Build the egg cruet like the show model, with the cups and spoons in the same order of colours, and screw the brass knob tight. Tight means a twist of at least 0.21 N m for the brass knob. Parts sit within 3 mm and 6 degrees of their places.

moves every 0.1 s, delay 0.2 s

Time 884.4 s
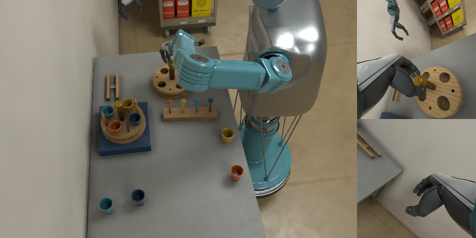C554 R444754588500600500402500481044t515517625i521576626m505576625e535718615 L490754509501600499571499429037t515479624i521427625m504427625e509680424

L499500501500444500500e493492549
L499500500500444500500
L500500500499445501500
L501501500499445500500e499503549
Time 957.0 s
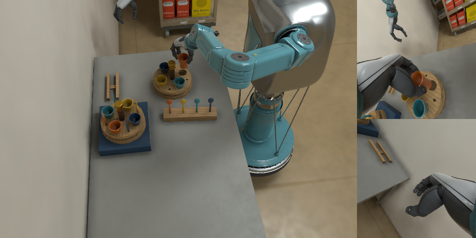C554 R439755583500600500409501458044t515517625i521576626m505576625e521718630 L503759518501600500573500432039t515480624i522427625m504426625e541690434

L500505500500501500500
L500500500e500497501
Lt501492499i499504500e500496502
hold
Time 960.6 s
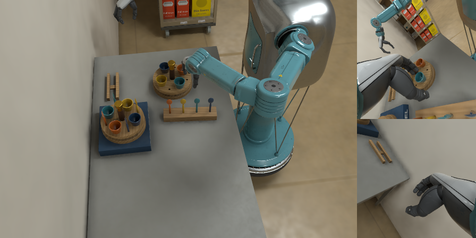C554 R439755583500600500409500458044t515517625i521576626m505576625e521718630 L508751480498600501525501403064t515493625i521413626m504414626e567696410

L486506473499511499500
L490508483499508499500
L495507491
hold
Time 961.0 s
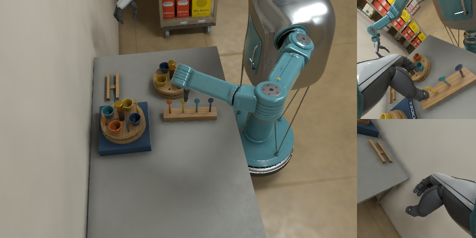C554 R439755583500600500409500458044t515517625i521576626m505576625e521718630 L502752466499600501506501400064t515493625i521413626m504414626e563698411

hold
hold
L501506500500501500500t500494500i500504500m501506500
L502512500t500489500i500509500m501511500
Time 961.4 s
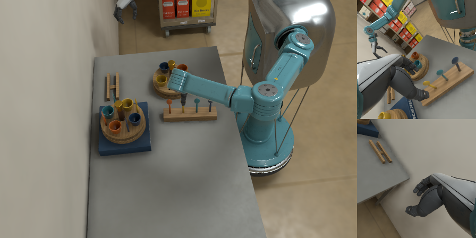C554 R439755583500600500409500458044t515517625i521576626m505576625e521718630 L501753465500600500504500400064t515493625i521413626m504414626e563699412

L502517500500501500500t500488500i500510500m500512500
L501518500t500489500i500511500m500513500
L500517500t500490500i500513500m500512500
L500513500t500490500i500509500m500506500
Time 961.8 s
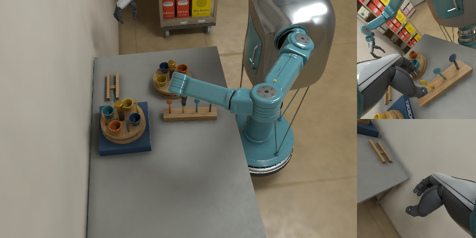C554 R439755583500600500409500458044t515517625i521576626m505576625e521718630 L502759465500600500502500400040t515481625i521424626m504427626e563701411

L500507500t500496499i500507499m500504499
Li500503499
Lt500497499i500505499m500503499
Lt500499500i500501500m500501500
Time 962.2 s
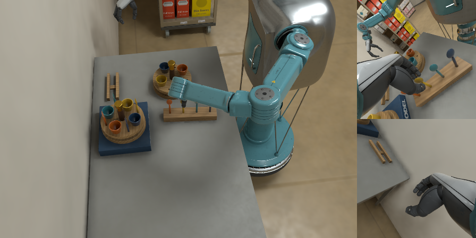C554 R439755583500600500409500458044t515517625i521576626m505576625e521718630 L502763465500600500502500400023t515473624i521435625m504435625e562703411

hold
Li500501500m500501500
Lt500497500i500504500m500505500
Lt500496500
Li500504500m500504500
Lt500497500i500504500m500505500
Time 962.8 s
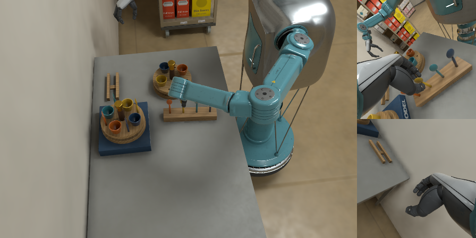C554 R439755583500600500409500458044t515517625i521576626m505576625e521718630 L502763465500600500502500400017t516470624i521439625m504439625e562703411

Lt500497500i500504500
Lt499497500i500504500m500505500
Lt499496500i500504500m500505500
Lt500496500i500505500m500505500
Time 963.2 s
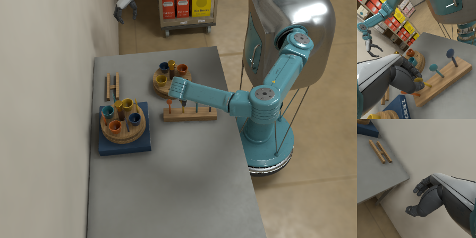C554 R439755583500600500409500458044t515517625i521576626m505576625e521718630 L502763465500600500502500400008t516466624i521443625m504444625e562703411

Lt500500501m500501500
Lt501497499i500502499m500500499
Lt501492497i499503498m500501498
Lt501489496i499504498m500503498
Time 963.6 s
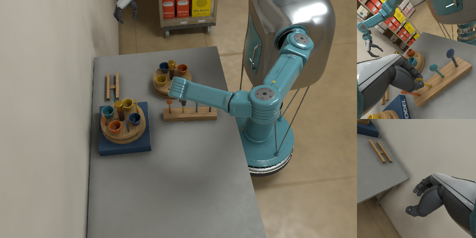C554 R439755583500600500409500458044t515517625i521576626m505576625e521718630 L502763465500600500502500400004t515466625i521447626m504447626e562703411

hold
L500497500i500506498m500504499
L500492500
L500488500i500507497
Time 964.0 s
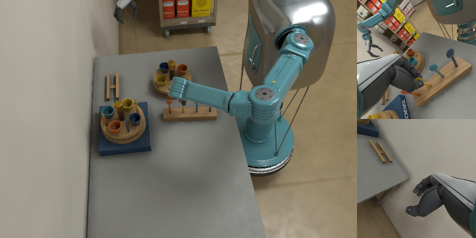C554 R439755583500600500409500458044t515517625i521576626m505576625e521718630 L502763465500600500502500400002t515463624i521446625m504447625e563703411

L500487500e500491501
L499486501
L499484501499498500500
L496482506499494500500
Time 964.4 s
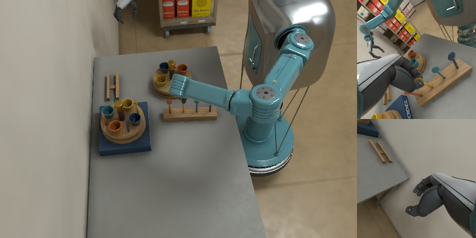C554 R439754583500600500409500458044t515517625i521576626m505576625e521718630 L502758465500600500502500400001t515464624i522447625m504448625e563700412

L491479515500489500500
L485479525500485500500
L482481532500482500500
Re500501500 L480483534500481500500e485482514
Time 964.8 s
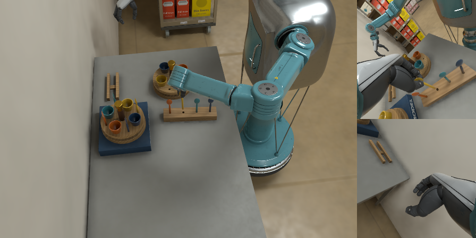C554 R439755583500600500409501458044t515517625i521576626m505576625e521718630 L499750469500600500513500401001t515464624i522447625m504448625e561696413

L479485535501481500500e483481517
L478487536501481501500e483480519
L478488536500481501500e482480522
L479489536500481500500e482477526
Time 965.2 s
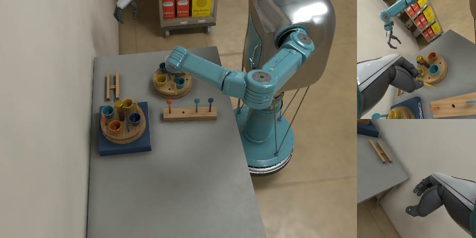C554 R439755583500600500409501458044t515517625i521576626m505576625e521718630 L491743484501600500539500408001t515464624i522447625m504448625e554688420

L478492536500480500500e482476530
L478496537500480501500e482476534
L478502537500481501500e481478539
L480512532501481501500
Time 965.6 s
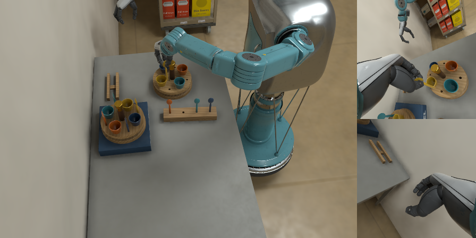C554 R439755583501600500409501458044t515517625i521576626m505576625e521718630 L482740499501600499563499423001t515464624i522447625m504448625e547679433

L484522525500482500500e484493533
L490526517500484500500e487503521
L495525509500488501500e489510511
L498518503501492501500e494508504
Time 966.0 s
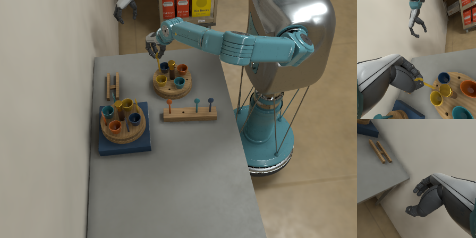C554 R439755583501600500409501458044t515517625i521576626m505576625e521718630 L475745512501600499581499442001t515464624i522447625m504448625e540676447

Le498503501
hold
hold
hold
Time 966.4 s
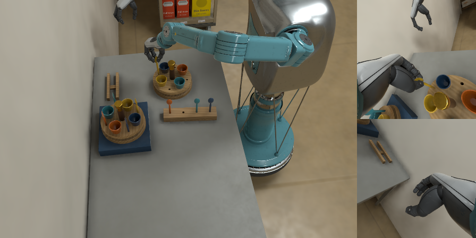C554 R439754583500600500409500458044t515517625i521576626m505576625e521718630 L474751513500600500586500450001t515464624i522447625m504448625e538677448

hold
hold
L498501500
L497501499
L496502499
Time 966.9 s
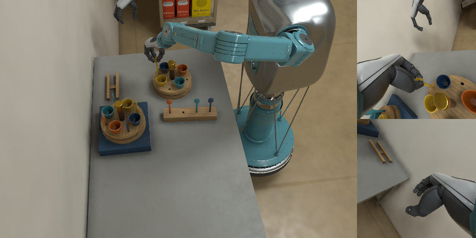C554 R439755583500600500409500458044t515517625i521576626m505576625e521718630 L474751513500600500586500450001t515464624i522447625m504448625e538678448

L496502499
L498504500
L499505500
L500506500499499500500t500490497i499505498
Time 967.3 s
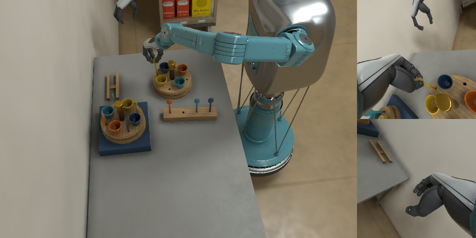C554 R439755583500600500409500458044t515517625i521576626m505576625e521718630 L472753513500600500586500450001t515464624i522447625m504448625e537679448

L500506500
L500504500500500500500
hold
hold
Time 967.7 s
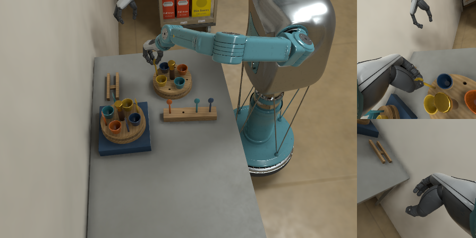C554 R439755583500600500409500458044t515517625i521576626m505576625e521718630 L472755513500600500587500450001t515463624i521447625m504448625e537680449

hold
hold
L501503500499495501500e499501501
L502507500499489502500e498502503
L503509501498486502500e497500507
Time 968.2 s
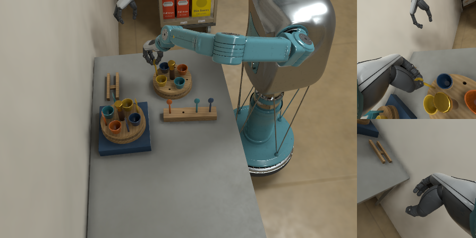C554 R439755583500600500409500458044t515517625i521576626m505576625e521718630 L472755512500600499588500452001t515463624i521447625m504447625e537680448

L502509501498485502500
L502508502498485503500
L502508501498487503500
L501505501
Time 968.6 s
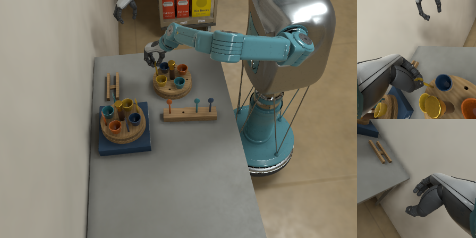C554 R439754583500600500409500458044t515517625i521576626m505576625e521718630 L473759513497600497596502472001t515463624i521447625m504447625e535680452

L500502500499497500500
L500500500
L500500500500500500500
hold
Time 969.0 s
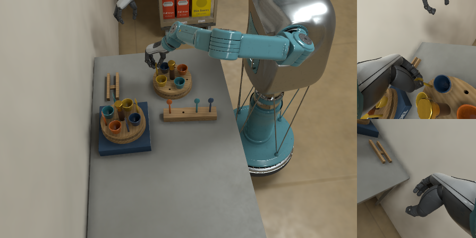C554 R439755583500600500409500458044t515517625i521576626m505576625e521718630 L473760513496600495598503479001t515463624i521447625m504447625e534680454

hold
Lt500495499i500503499m500502499
Lt499500500i500501500m500501500
Lt500501500i500499500m500499500
Lt500501500i500498500m500498500
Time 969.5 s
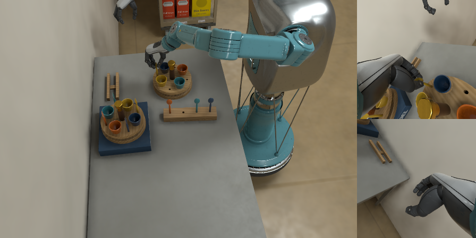C554 R439755583500600500409500458044t515517625i521576626m505576625e521718630 L473760513495600495598503478003t515464624i521446625m504447625e534680454

Lt500502500i500497500m500497500
Lt500503500i500497500m500497500
Lt500503500i500495500m500496500
Lt500501500m500494500
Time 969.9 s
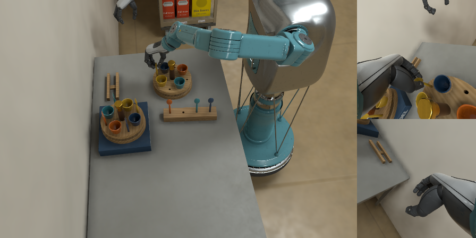C554 R439755583500600500409500458044t515517625i521576626m505576625e521718630 L473760513495600495598503478008t515467624i521444625m504444626e534680454

Li500497500
hold
L500495500i500499500
L500486500
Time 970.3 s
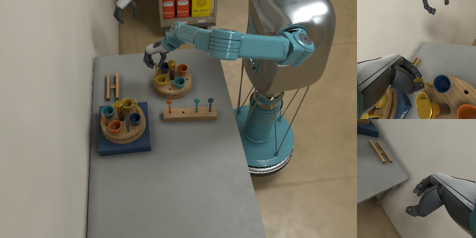C554 R439755583500600500409500458044t515517625i521576626m505576625e521718630 L473760513495600495598503478014t515468624i521440625m504439626e534680454

L503479497500504500500
L509477491500510499500m501500500
L515481483501515499500e519489471
L519488478501518499500e521494466
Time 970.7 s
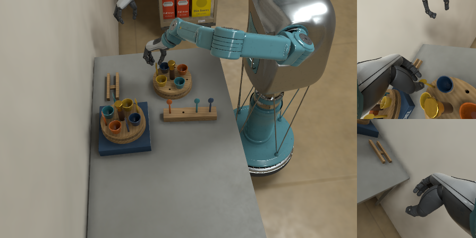C554 R439755583500600500409500458044t515517625i521576626m505576625e521718630 L475753511495600495596503472014t515468624i521439625m504438626e538677450

L522494476501519499500
L522496476501519499500e522510460
L522497475500519499500e522516461
L522498474500519499500
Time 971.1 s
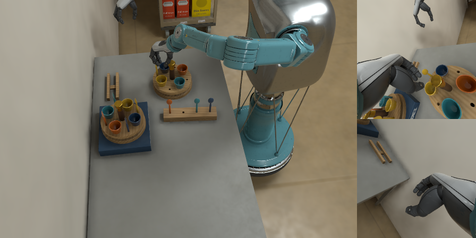C554 R439754583500600500409500458044t515517625i521576626m505576625e521718630 L483749502495600498585503448014t515468624i521439625m504438626e547676434

L523499475500520498500
L522499475500520498500
L522500475500520498500
L523501475500519498500
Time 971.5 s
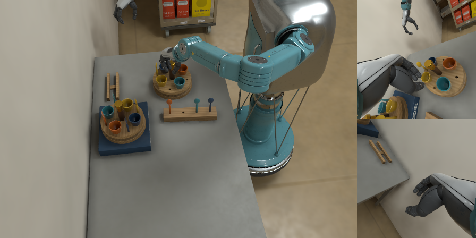C554 R439755583500600500409500458044t515517625i521576626m505576625e521718630 L493748491496600499567502426014t515468624i521439625m504438626e556684420

L523500475500519499500
L522501475500519499500
L522502475499520498500
L522503474499520498500
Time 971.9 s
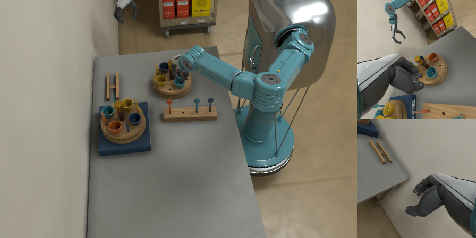C554 R439755583500600500409500458044t515517625i521576626m505576625e521718630 L502748481497600500545502411014t515468624i521439625m504438626e566692411

L522504475499520498500
L522506475499519498500e514508492
L518508479500517499500e509505495
L513512485500515499500
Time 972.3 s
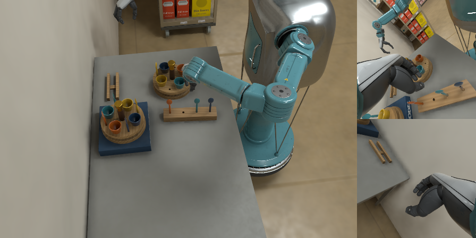C554 R439754583500600500409500458044t515517625i521576626m505576625e521718630 L511750470499600500518500402014t515468624i521439625m504438626e572697407

L508510491499510499500
L504505496
L501501499
hold
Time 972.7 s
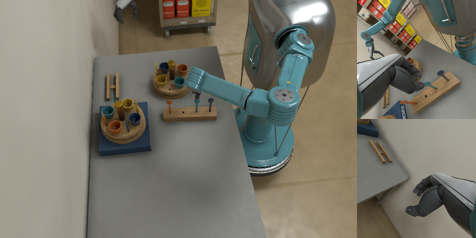C554 R439755583500600500409501458044t515517625i521576626m505576625e521718630 L515753465500600500503500400014t515468624i521439625m504438626e574698406

hold
hold
hold
L500506500500502500500t501503500i500497500m500497500
L501512500500503500500
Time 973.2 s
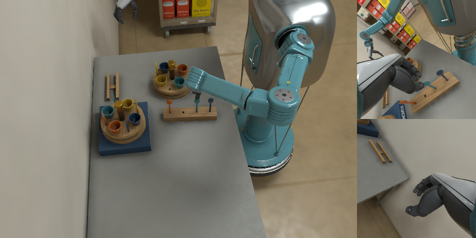C554 R439755583500600500409500458044t515517625i521576626m505576625e521718630 L515753465500600500504500400014t515468624i521439625m504438626e574698406

L501517500
L501518500500502500500t500501500
L500517500
L500513500
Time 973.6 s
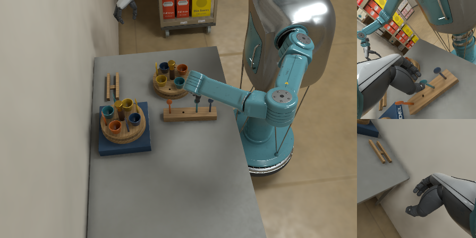C554 R439755583500600500409500458044t515517625i521576626m505576625e521718630 L516760465500600500500500400020t515470624i521436625m504436626e573701407

L500507500
hold
hold
Lt500497500i500502500m500503499
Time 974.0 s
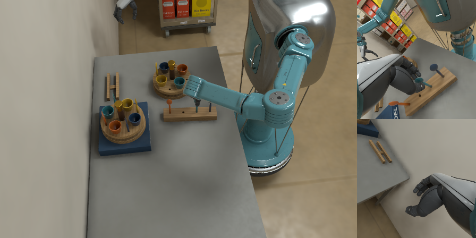C554 R439755583500600500409500458044t515517625i521576626m505576625e521718630 L515763466500600500499500400020t515471624i521436625m504436626e572702407

Lt500495500i500504500m500506499
Li500504500m500505500
Lt500496500i500504500m500504500
Lt500496500i500504500m500504500
Lt500496500i500504500m500505500
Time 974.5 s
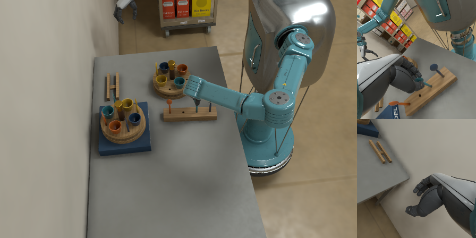C554 R439755583500600500409500458044t515517625i521576626m505576625e521718630 L515763466500600500499500400010t515466624i521440625m504441625e572702407

Lt500496500i500505500m500504500
Lt500496500i500505500m500505500
Lt500499500i500501500m500501500
Lt500495498i499502499m500501499
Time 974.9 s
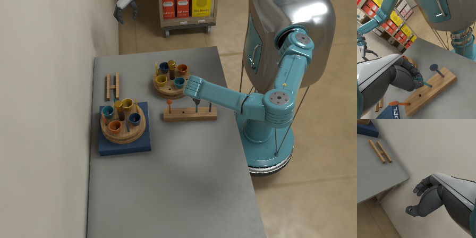C554 R439755583500600500409500458044t515517625i521576626m505576625e521718630 L515763466500600500499500400003t516463625i521444626m504446626e572702407

Lt501490496i499504497m500501498
Lt501489496i499506497m500503498
hold
L500495500i500507498
